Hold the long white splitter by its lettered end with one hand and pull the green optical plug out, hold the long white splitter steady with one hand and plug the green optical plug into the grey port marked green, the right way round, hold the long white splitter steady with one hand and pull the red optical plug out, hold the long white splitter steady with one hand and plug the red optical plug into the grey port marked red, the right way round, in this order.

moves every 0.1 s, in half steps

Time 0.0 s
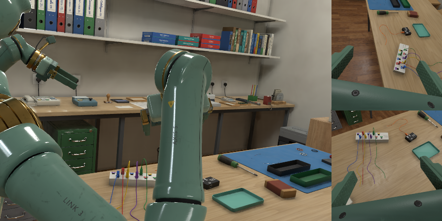C511 R507542423500557582596476516110e501570337 L425538524584548524525505403110e326557530

hold
L500498500
L507496500500500497500
R498498499 L517492501498500493500e508496503
L529488505494500488500e505490504
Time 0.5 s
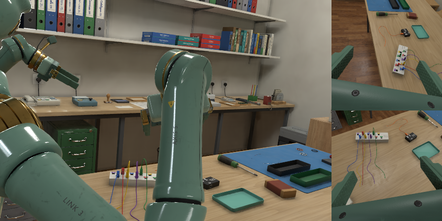C511 R507542423500557582596476516110e501570337 L427537524585546524525503403110e327557530

L538484506494500485500e511488506
L550478508493500480500e517488508
L560474510493502477500e518484509
R500500500 L566472510495504474500e520480510
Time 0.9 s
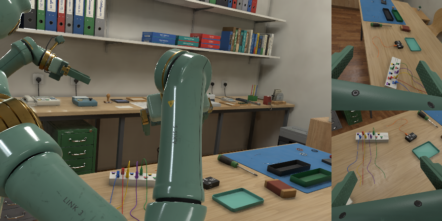C511 R507542423501557582596476516110e501570337 L437533526591536521525494403110e330554532

L570470511498504473500e522476511
L573470510500506470500e523474510
L572470507505510471500e521470509
L569474502509512472500e524466508
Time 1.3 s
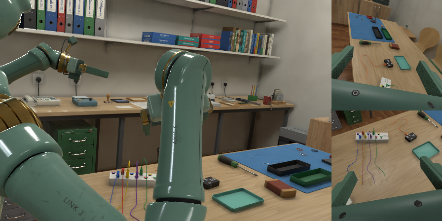C511 R507542423501557582596476516110e501570337 L451528528596520517520489403110e336548534

L564482499514516475500e522462507
L558492494517520478500e521462506
L550500490522524481500e519460505
L539512485524526488500e516458502
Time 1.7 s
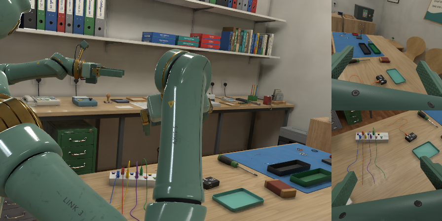C511 R507542423500557582596476516110e501570337 L466525526600501504504498400110e341540535

L526524482526528495500e513456500
L515536484527530501500
L505544486525530507500
L496550492522528511500e504458495
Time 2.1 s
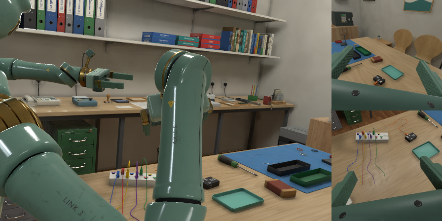C511 R507542423500557582596476516110e501570337 L470533523598501482482517403110e343530534

L485552496519524515500
L480552500518522516500
L478544503513518515500
L479538504511514516500
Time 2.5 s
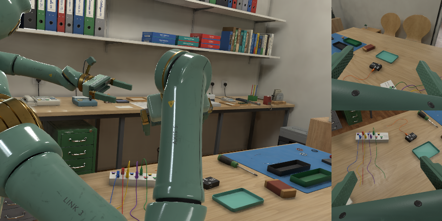C511 R507542423500557582596476516110e501570337 L466543523594514467465527410110e343524533

L481530505509510512500
L486518505507506508500
L493508502
L498502499500502503500
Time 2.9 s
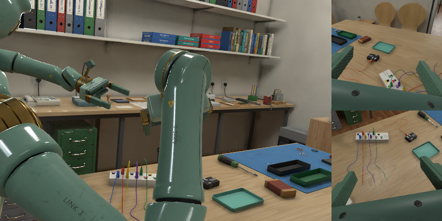C511 R507542423500557582596476516110e501570337 L463548524591521463459529414110e343522533

hold
L500498500500500500500
hold
R498500506498498499474 L498498499500502503460
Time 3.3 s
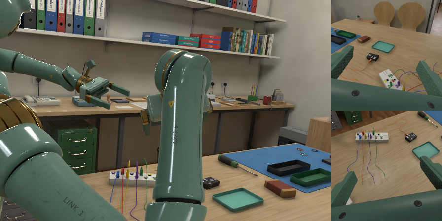C511 R507542423500557582596476517110e501570337 L463548524590521463458528414108e343522533

R498504519495492496500 L500500497501510506460
R495508536492484494500 L500502497503518510460
R493512552487478490500 L500504497503524515460
R493512562487476487500e532456540 L498504496504528518467
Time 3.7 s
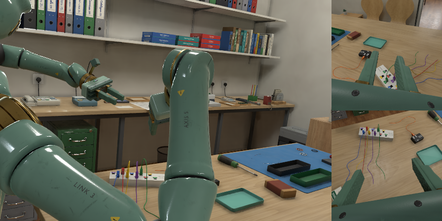C511 R506545432493564577591472531084e505563340 L463549524582530451444526421020e348518532

R493512565487474487500e534468561 L497502498505530519500
R491514568485472486500e533474578 L497504498505532519500e558490496
R492514570485470486500 L497504498504532521500
R491514571485470486500 L497504498504532521500
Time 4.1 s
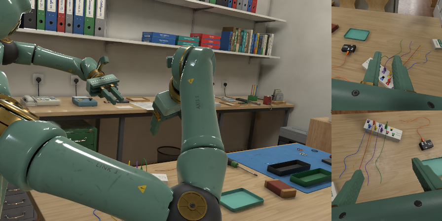C511 R505547445486572568581469550084e512557354 L463550524566541437426520436020e360515531

R492514570484472488500 L495502496505532519500e572504492
R493514568484472488500 L495504496505532519500
R492514570485472486500 L494504498505532519500
R492512570485472486500 L496502499504530518500
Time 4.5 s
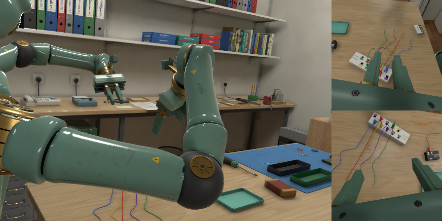C511 R504551460479581554566470569084e516551373 L462550524543552426411511456020e375516528

R493512568485470486500 L497500498503526515500e576522480
R493512568485470486500 L497502498503520512500
R492512570485472486500 L497502498501514508500
R492512570485472486500 L497498498501510506500
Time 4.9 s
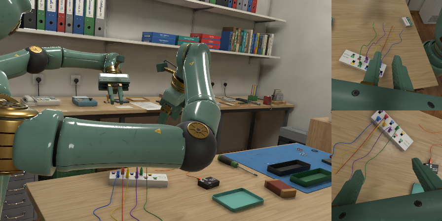C511 R503554476477590537544476587084e515542390 L461551524526556422404502470020e388520523

R493512568485472486500
R493512568485472486500
R493512568487472487500
R494510561488474489500
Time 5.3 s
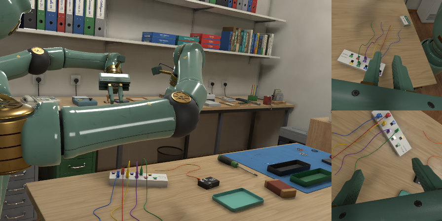C511 R503557490479595521523483596084e507532409 L461551524524557421404502472020e391520522

R494508554488478489500
R496506542492484491500
R497504530496488492500
R497502518498492496500
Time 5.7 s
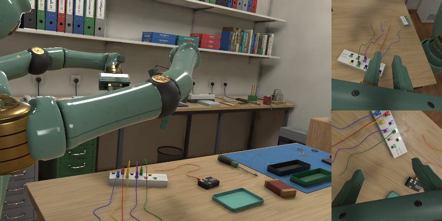C511 R503559498482598513511489599084e498526422 L461551524524557421404502472020e391520522

R497498508500496497500
hold
R498498499
hold
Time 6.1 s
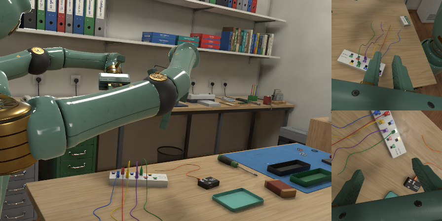C511 R502559499483598513510489599084e496525424 L461551524524557421404502472020e391520522

hold
hold
L497498498
hold
hold
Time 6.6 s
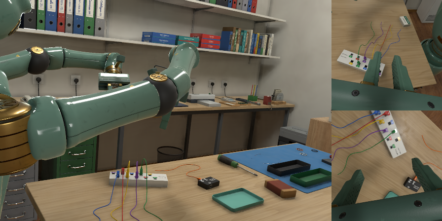C511 R502559499483598513510488599084e496525423 L461551524524557421404502472020e390520522

R498498499
hold
Le499508504
R498506499 L500508500e496520509
R500520500499500502500e510512500 L502522501e492532517
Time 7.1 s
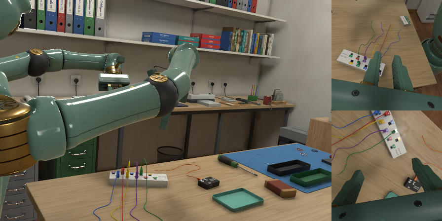C511 R502560499483598513510489599084e497526423 L461552524524557421404502472020e390522523

R502534501e517522498 L502534501499500502500e487542523
R502544501e524532495 L502544501e483552529
R500552500e526538495 L502552501e481558531
R500544500e524534495 L500544500498500499500e484552528
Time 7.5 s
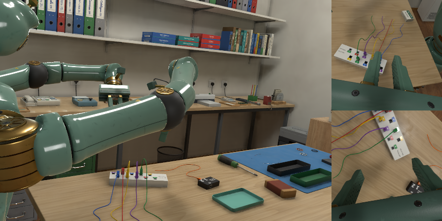C511 R503571499482598512510489599084e501532422 L461563524524557421404501472020e387533529

R500536500e521532499 L498538499e486546525
R498534499e521532499 L498534499e487544523
R498534499e520532500 L498532499e490544523
R501532498e520532500 L498530499e491542521
